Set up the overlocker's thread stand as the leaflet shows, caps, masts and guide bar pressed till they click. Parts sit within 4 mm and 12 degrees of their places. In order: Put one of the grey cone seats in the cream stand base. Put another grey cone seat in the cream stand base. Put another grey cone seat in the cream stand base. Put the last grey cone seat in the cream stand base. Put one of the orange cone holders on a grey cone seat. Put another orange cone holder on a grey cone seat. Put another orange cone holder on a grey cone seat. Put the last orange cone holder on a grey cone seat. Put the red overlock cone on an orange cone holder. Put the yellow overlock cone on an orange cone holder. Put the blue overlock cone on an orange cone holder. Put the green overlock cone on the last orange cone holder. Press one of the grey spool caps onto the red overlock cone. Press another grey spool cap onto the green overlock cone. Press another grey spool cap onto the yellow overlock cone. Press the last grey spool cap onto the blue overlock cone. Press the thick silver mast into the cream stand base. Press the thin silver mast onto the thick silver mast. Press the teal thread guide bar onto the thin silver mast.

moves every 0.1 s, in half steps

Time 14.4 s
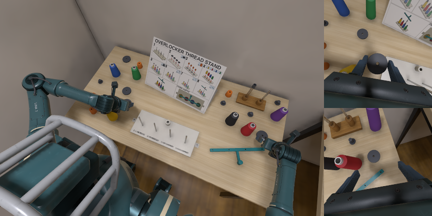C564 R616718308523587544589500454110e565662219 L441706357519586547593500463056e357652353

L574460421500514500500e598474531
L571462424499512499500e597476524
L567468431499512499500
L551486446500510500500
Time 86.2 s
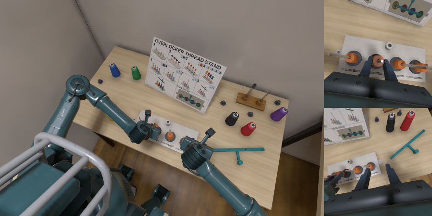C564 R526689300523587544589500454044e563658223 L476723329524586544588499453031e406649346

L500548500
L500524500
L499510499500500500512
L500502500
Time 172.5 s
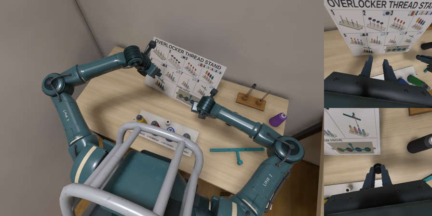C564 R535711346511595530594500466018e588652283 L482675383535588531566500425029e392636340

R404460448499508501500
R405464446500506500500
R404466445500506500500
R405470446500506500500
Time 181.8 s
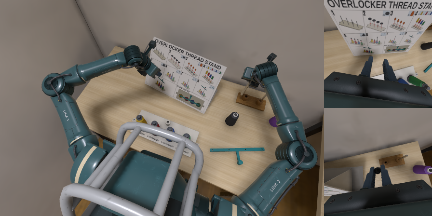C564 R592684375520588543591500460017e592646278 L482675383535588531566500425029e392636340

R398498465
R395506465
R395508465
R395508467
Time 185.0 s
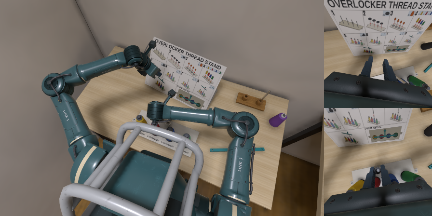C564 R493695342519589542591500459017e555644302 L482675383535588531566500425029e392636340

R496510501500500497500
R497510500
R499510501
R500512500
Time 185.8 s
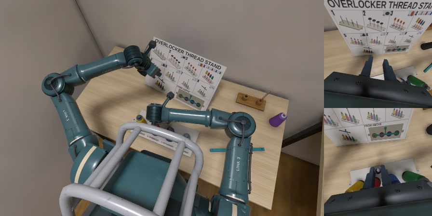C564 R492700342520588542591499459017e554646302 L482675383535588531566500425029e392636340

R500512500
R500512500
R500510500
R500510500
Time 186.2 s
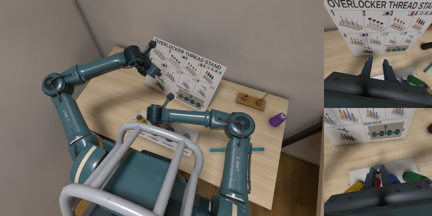C564 R492702342520588542591499459017e554648302 L482675383535588531566500425029e392636340

R501512499
R500512500
R500512500
R500514500
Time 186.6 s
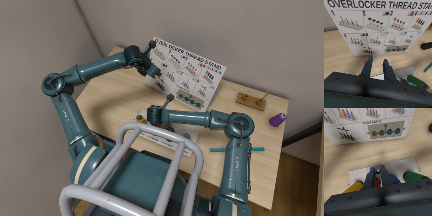C564 R492704342520588543591499459017e554648302 L482675383535588531566500425029e392635340

R501520501
R501524501
R501524501
R503526500
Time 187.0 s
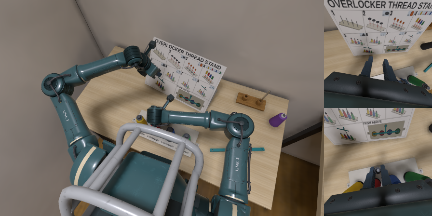C564 R492704342520588544591499459017e554649302 L482675382535588531566501425029e392635340

R501502501499500499500
R501502501497500500500
hold
hold
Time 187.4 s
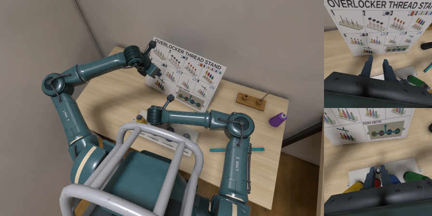C564 R492704342520588543591499459017e554648302 L482675383535588531566500425029e392636340

hold
hold
R500500500497500500511
hold
hold
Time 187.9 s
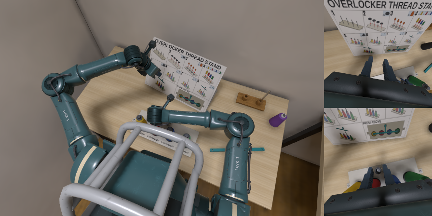C564 R492704342520588543591499459028e554648302 L482675383535588531566500425029e392636340

hold
hold
hold
R503472500
R510446502500500500497
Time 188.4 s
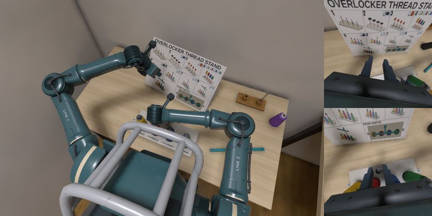C564 R492700342520588542591499459028e554648302 L482675383535588531566500425029e392636340

R548448510
R587470519
R610486526
R612494526
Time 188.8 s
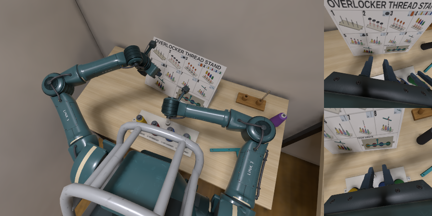C564 R510694346520588542591499459025e567644297 L482675383535588531566500425029e392636340

R614498524
R614498524500500500500
R613498523
R614498524
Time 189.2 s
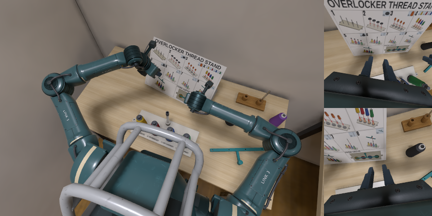C564 R534694351520588543591499459025e583645287 L482675383535588531566500425029e392636340

R612498526
R612496526500500500500
R611496524
R611496524
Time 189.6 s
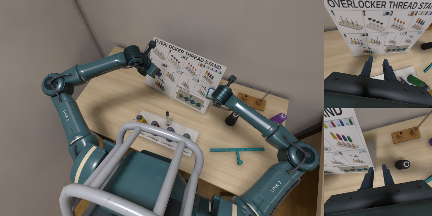C564 R557693357519588542591499459025e594647277 L482675383535588531566500425029e392636340

R612498526
R612496526e524500467
R614496524e519498471
R614494524
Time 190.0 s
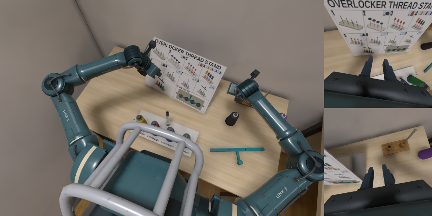C564 R578692362519588543591499460025e599647270 L482675383535588531566500425029e392636340

R611498524
R612498526
R612496526
R612496526503498500500
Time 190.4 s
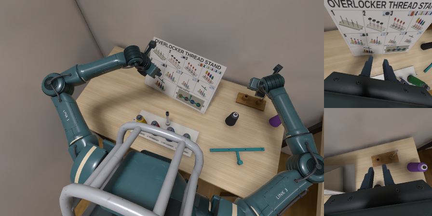C564 R604691368519589542591500460025e599649269 L482675383535588531566500425029e392636340

R608498524
R601502523
R574510518
R546522511
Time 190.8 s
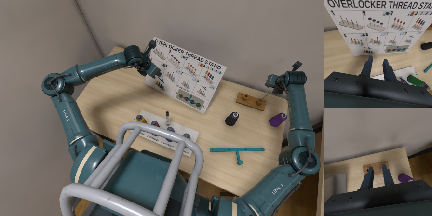C564 R623693372518588543592500460025e596650274 L482675383535588531566500425029e392636340

R521520508
R507512504
R500504500
hold
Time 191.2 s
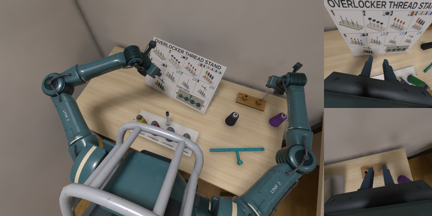C564 R624695372519588544592500460025e595652276 L482675383535588531566500425029e392636340

R500502500
hold
hold
hold
R499516501500502500500
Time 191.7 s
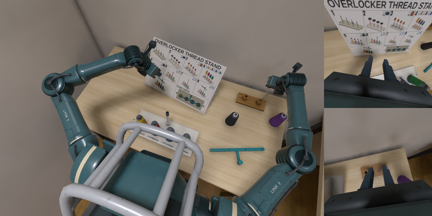C564 R624696372519588544592500460025e595652276 L482675383535588531566500425029e392636340

R497534500499502501500
R499544499
R500540500
R500532500
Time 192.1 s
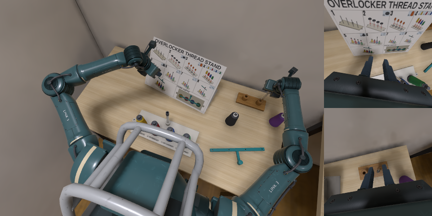C564 R624703372519589543591500459025e595655276 L482675383535588531566500425029e392636340

R499524501500500500475
R500514500
R500506500
hold
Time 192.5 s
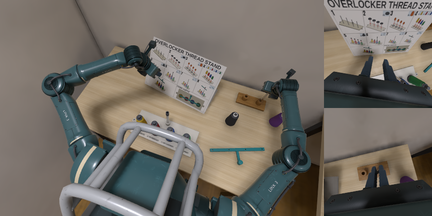C564 R624707372519588543591500459008e594657276 L482675383535588531566500425029e392636340

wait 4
R500502500
hold
hold
R500476500
R497446500
R479422495
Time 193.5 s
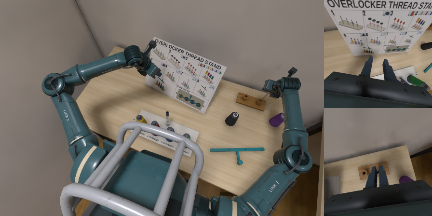C564 R624702372519588543591500459008e595655276 L482675383535588531566500425029e392636340

R455424490500498500500
R427442484
R404462480500496500500
R393474477500496500500
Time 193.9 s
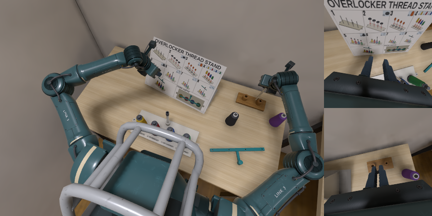C564 R610689369518588543592500461008e599649271 L482675383535588531566500425029e392636340

R392478476499496501500
R389478476499496501500e502478496
R390476477499494501500e497476500
R390476477
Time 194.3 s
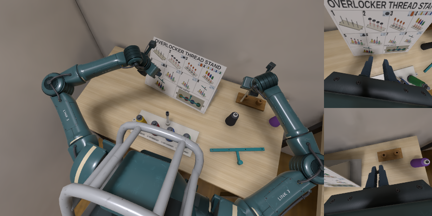C564 R588684364517588544593500464008e600644268 L482675383535588531566500425029e392635340

R390478477500496500500
R390476477500496500500
R390476477500496500500
R390474477499496501500
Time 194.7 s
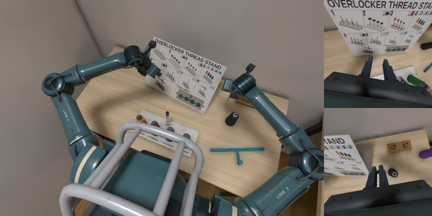C564 R565679359516588544594500466008e597641272 L482675383535588531566500425029e392636340

R390476477499494501500
R392476476
R393476477500496500500
R392476479500496500500e454468538
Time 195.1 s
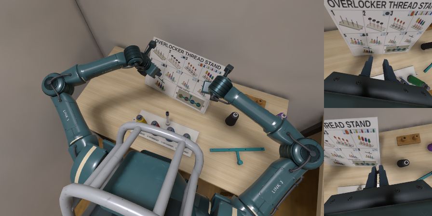C564 R545675355515588545595500469008e589636279 L482675383535588531566500425029e392635340

R390476477500496500500
R392474476500496500500
R393476477500496500500
R392476479500496500500
